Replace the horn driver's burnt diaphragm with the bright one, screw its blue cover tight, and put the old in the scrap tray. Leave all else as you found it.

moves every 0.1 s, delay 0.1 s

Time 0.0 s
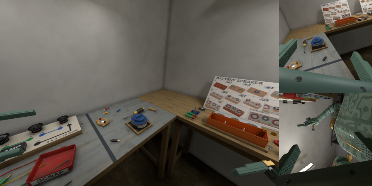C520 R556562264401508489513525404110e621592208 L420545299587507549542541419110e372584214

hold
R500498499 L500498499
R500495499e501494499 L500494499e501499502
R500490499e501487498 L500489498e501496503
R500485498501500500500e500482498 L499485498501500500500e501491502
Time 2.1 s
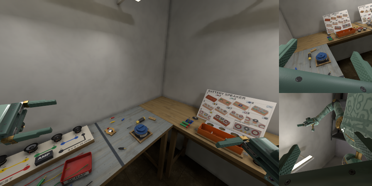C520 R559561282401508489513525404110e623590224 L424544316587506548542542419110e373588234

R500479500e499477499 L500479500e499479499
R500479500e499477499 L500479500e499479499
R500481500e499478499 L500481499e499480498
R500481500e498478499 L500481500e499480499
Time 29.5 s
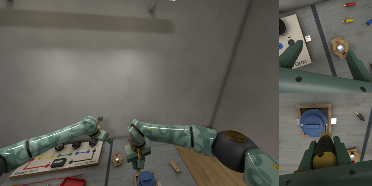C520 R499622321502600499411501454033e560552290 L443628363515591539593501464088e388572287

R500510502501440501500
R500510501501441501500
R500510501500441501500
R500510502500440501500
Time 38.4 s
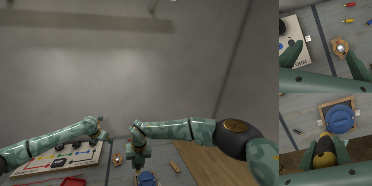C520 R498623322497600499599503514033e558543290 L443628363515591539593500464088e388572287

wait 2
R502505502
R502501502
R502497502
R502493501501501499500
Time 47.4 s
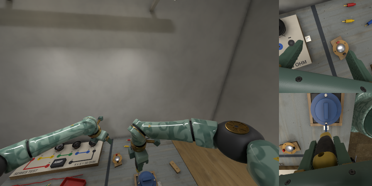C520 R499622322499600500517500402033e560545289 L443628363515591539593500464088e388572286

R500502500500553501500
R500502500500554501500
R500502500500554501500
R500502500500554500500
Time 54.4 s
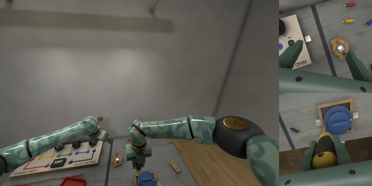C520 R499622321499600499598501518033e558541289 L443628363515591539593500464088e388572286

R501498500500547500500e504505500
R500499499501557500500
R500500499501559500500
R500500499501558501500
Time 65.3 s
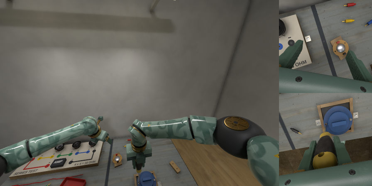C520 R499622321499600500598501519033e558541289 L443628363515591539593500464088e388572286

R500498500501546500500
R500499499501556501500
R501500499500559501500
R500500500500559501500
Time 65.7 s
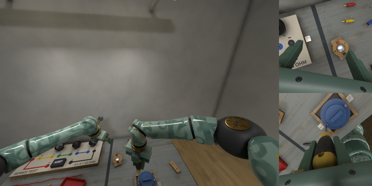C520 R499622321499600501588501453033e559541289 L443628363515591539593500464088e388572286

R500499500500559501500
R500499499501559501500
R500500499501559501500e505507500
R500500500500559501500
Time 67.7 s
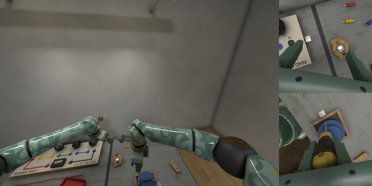C520 R499622321500600499521501598033e562557288 L443628363515591539593500464088e388572286

R500503499500465500500
R500504499500444500500
R500504499501440499500
R500504499501439499500
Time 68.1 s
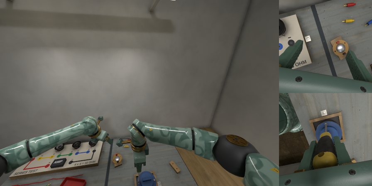C520 R499622321500600499463501593033e561555289 L443628363515591539593500464088e388572286

R501504500500440500500
R501504501500440500500
R501503500501440500500
R500502500501439500500
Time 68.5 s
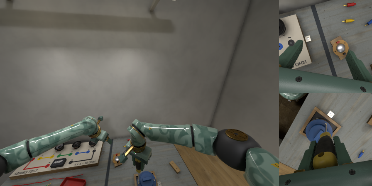C520 R499622321501600499405501531033e561550289 L443628363515591539593500464088e388572286

R500502501501439500500
R500502501501440500500
R500502501501439500500
R500502501501440500500
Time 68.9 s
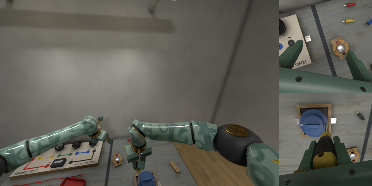C520 R499622321501600500416500445033e560547289 L443628363515591539593500464088e388572286

R500502501501440500500
R500502500501440500500
R499502500501439500500
R499502501501439500500e500499500
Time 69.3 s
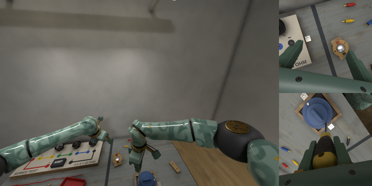C520 R499622321500600500478500402033e560544289 L443628363515591539593500464088e388572286

R499502501501438500500
R500502501500439501500
R500502500500441500500
R499502500501440500500
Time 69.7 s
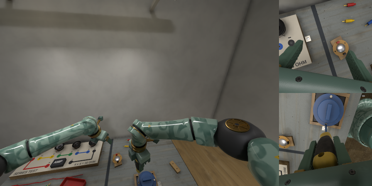C520 R499622321499600500570501429033e559542289 L443628363515591539593500464088e388572286

R499502500500439500500
R500502500500440500500
R500502500500444500500
R500502500500465500500
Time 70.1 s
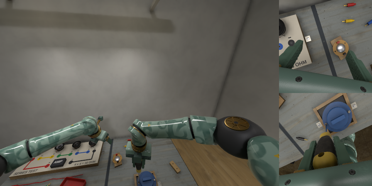C520 R499622321499600499600501509033e558541289 L443628363515591539593500464088e388572286

R500502499501487500500
hold
R500502500
R500502500500499500500
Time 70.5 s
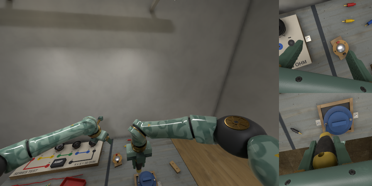C520 R499622321499600500598501520033e558540289 L443628363515591539593500464088e388572286

R500500500
R500498500500503500500
R500498500500524500500
R500498499500547500500
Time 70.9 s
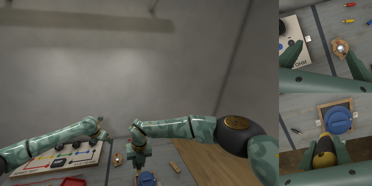C520 R499622321499600499599501513033e558540289 L443628363515591539593500464088e388572286

R500499499501556500500
R500500499501558501500
R500500499500559501500
R500500500500559501500
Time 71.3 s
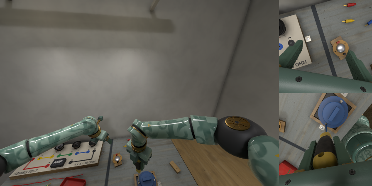C520 R499622321499600500569501427033e559541289 L443628363515591539593500464088e388572286

R500499500500560501500e505507500
R500499500501559501500
R500500499501560501500
R500500499501560501500
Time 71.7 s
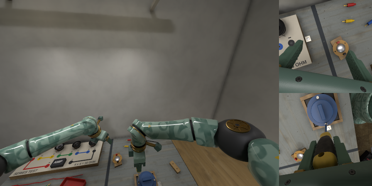C520 R499622321500600501486501401033e560544289 L443628363515591539593500464088e388572286

R500500500501559501500
R500500500500559500500
R499500500500559500500
R499500499501560500500
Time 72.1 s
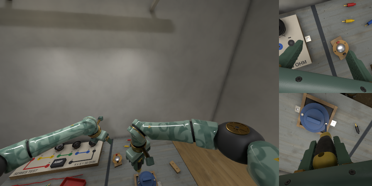C520 R499622321501600500421501439033e560546289 L443628363515591539593500464088e388572286

R500500499501560501500
R500500499501559501500
R500500500501558500500e503511499
R500500500500559500500
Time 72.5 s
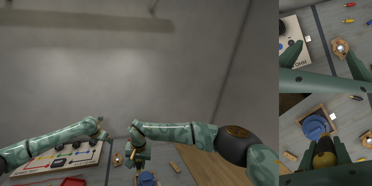C520 R499622321501600500406501534033e561550289 L443628363515591539593500464088e388572286

R500500500500559501500
R500500500500560500500
R500500500500559500500
R500500500501558500500
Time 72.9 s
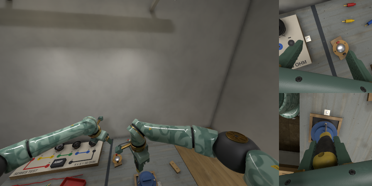C520 R499622321500600499468501595033e561554289 L443628363515591539593500464088e388572286

R500501500501559500500
R500502500500551500500
R501502500500509500500
R501502499500466500500
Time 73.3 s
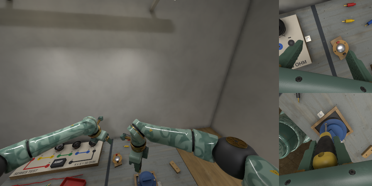C520 R499622321500600499530501595033e562558288 L443628363515591539593500464088e388572286

R500503499500445500500
R500503499501440499500
R500502499501438499500
R500502499500435499500
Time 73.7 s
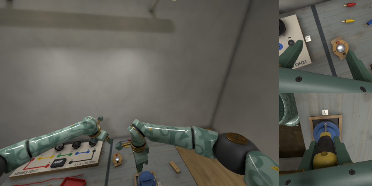C520 R499622321501600499449501586034e561553289 L443628363515591539593500464088e388572286

R500502499500434500500
R500502499500435500500
R501501499500434499500
R500501499500434499500
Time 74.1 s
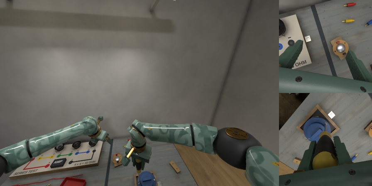C520 R499623321501600500403501523033e561550289 L443628363515591539593500464088e388572286

R500501498499436499500
R501501498499437499500
R502501499500436499500
R502500499500436498500
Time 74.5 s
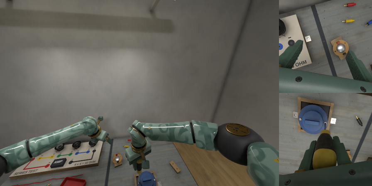C520 R499623321499600501428500431033e561546289 L443628363515591539593500464088e388572286

R502500498500435498500
R502500499500435498500
R502500500500436497500
R501500501501439498500
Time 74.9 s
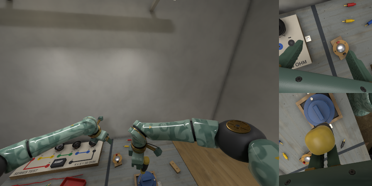C520 R499623321499600501500501400000e560544289 L443628363515591539593500464088e388572286

R500500500500449499500
R500499499500473499500
R500499499500492500500
hold
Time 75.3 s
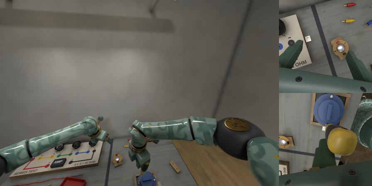C520 R499623321500600501555501417000e559542289 L443628363515591539593500464088e388572286

hold
R497500500500502500500
R495499501500506500500
R494499500500521500500
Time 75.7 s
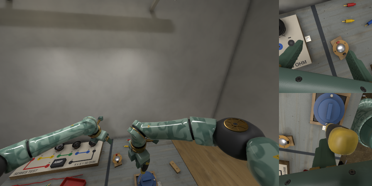C520 R498623321499600500552501415000e558542289 L443628363515591539593500464088e388572286

R496500500500536500500
R498500500500543501500
R500499500500541501540
R500499499500525500540
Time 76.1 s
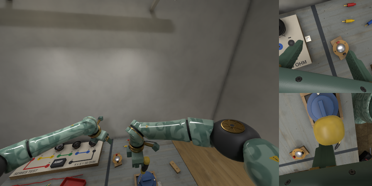C520 R497623322499600500497500400009e557544289 L443628363515591539593500464088e388572286

R500500499500509500540
R500500499500501500524
hold
hold
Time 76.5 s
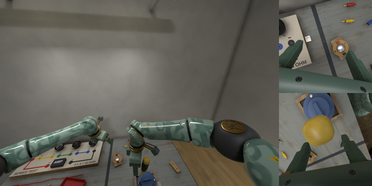C520 R497623321499600500489500401063e557544289 L443628363515591539593500464088e388572286

R501499500500500501500
R505499499501500503500
R510499497501500505500
R514499497500500507500
R515499497500500509500
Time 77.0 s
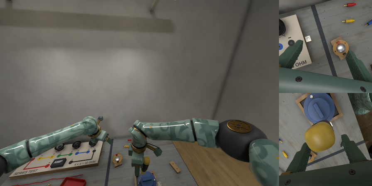C520 R500623321494600501489501401063e565544289 L443628363515591539593500464088e388572286

R514499497500500509500
R512499497500500507500
R507499498
R502499499500500501500
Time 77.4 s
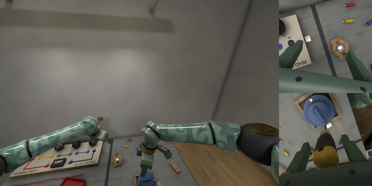C520 R505622320483599501489500401063e575546288 L443628363515591539593500464088e388572286

hold
R500500500
hold
R501500499501500501500
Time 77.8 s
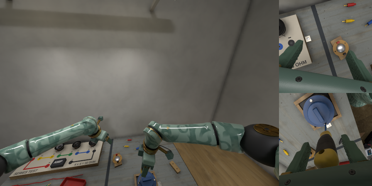C520 R505622320482598501489499401063e576546287 L443628363515591539593500464088e388572286

R501501498502500501460
R501501498501500501460
R500500499500500500460
R500499499500500500490
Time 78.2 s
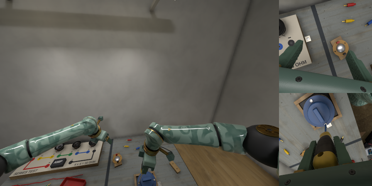C520 R506623320481598503489501401033e577546287 L443628363515591539593500464088e388572286

R500499499500500500490
R500499499500500500490
hold
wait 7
R497499500500497497500
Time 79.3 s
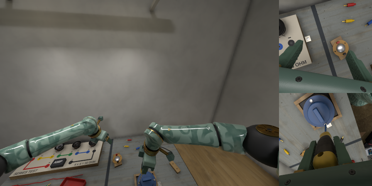C520 R505622319481598503489501401033e577546287 L443628363515591539593500464088e388572286

R493498502500493493500
R490499503500491491500
R489499503500490490500
R490500502500489492500
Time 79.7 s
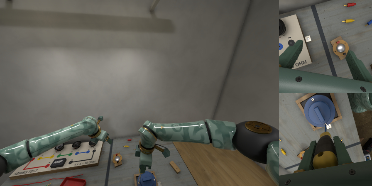C520 R502622320492600501498501400033e566543289 L443628363515591539593500464088e388572286

R491501502500485493500
R494501501501468495500
R497502500502451498500
R500502500501442500500
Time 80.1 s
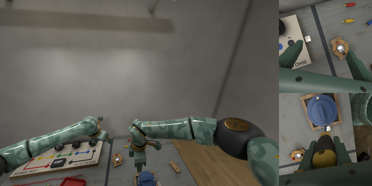C520 R499622321501600499529499404033e558541289 L443628363515591539593500464088e388572286

R501502500500438500490
R500502500500439500466
R499501499500439500500
R499501498500438500500
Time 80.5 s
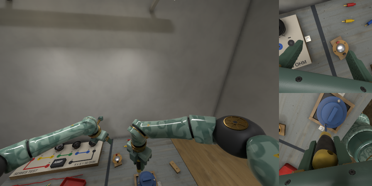C520 R499622321500600500590500456034e557540289 L443628363515591539593500464088e388572286

R500501499500443500500
R501501499500465500500
R501501499500486500500
hold
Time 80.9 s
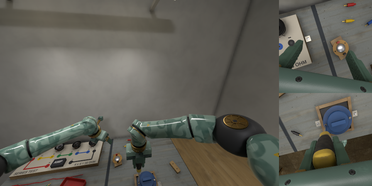C520 R499622321500600500599500515030e557539289 L443628363515591539593500464088e388572286

R500501499
hold
R500501499500497499500
R501501499500504500500
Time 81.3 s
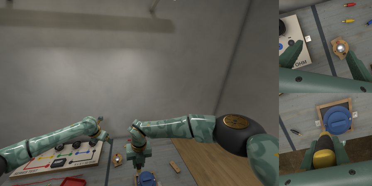C520 R499622321500600500599500516029e557539289 L443628363515591539593500464088e388572286

R501501499500511500500
R501500499500510500500
hold
hold
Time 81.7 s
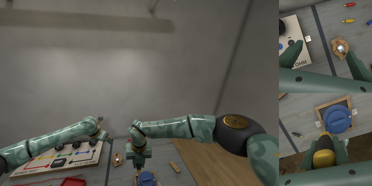C520 R499622321500600501600500506029e557539289 L443628363515591539593500464088e388572286

R501497499
R500494499
R500490499
R500489499500501500500
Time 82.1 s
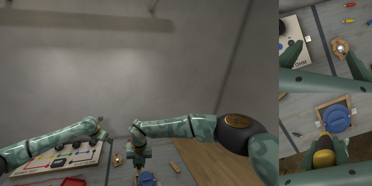C520 R499621321500600500600500506029e558538289 L443628363515591539593500464088e388572286

R501492500500506500500
R501495500500514500500
R501495500500524500500
R501494500500534501500
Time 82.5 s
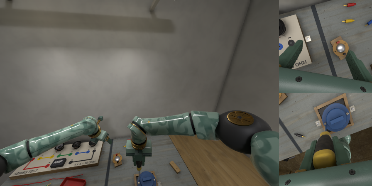C520 R499618321500600500600500495029e558537289 L443628363515591539593500464088e388572286

R501492500500544501500
R501491499500549501500
R502491499500552501500
R504492500500553501500
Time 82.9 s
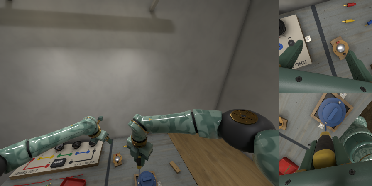C520 R500614321500600500572500431029e560535288 L443628363515591539593500464088e388572286

R507493500500553500500
R510495501500553500500e510502500
R514496502500554501500
R517498501500553501500
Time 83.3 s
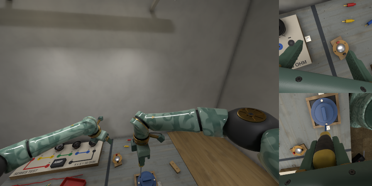C520 R503612322500600500500500400029e565535288 L443628363515591539593500464088e388572286

R519499502500553501500
R519500502500553500500
R519500502500553500500
R519499502500553501500
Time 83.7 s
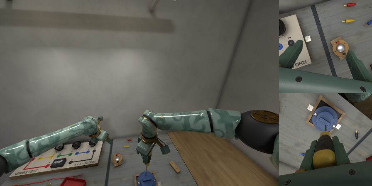C520 R510612323499600501436500423029e570536288 L443628363515591539593500464088e388572286

R518499502500553501500
R516501501499553501500
R512503501499554501500
R509504501500553500500
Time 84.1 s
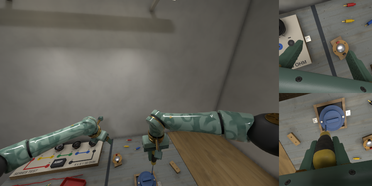C520 R519612324498600501400498503029e579539286 L443628363515591539593500464088e388572286

R505504500500553500500
R502506499499552501500
R501507500499553501500
R501507500500553501500
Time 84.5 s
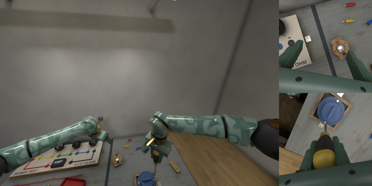C520 R521615324499600501432499573029e580543286 L443628363515591539593500464088e388572286

R500506500500554501500
R500507499499552501500
R501506499499547501500
R501505499500539501500
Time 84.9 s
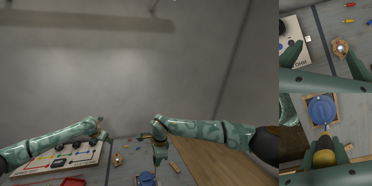C520 R521618324498600501496499600029e581547286 L443628363515591539593500464088e388572286

R500503500500529501500
R500502500500518500500
R500500499500509500500
hold
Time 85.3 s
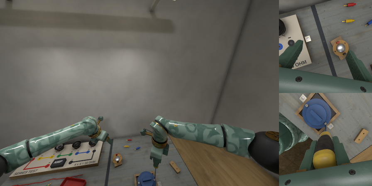C520 R521620324498600501541500591029e582551286 L443628363515591539593500464088e388572286

hold
hold
R499502501
R499505501
